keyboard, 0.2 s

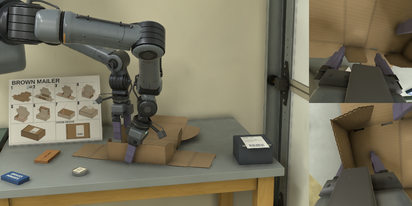R -102 634 1646, -30 95 13, 31 -4 95, 60. L -144 594 1802, 1 100 1, -30 2 -95, 94. Base. Camera 1471, -1 26 97, 100 3 0

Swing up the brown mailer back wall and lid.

L> a6 r14 s17 x1
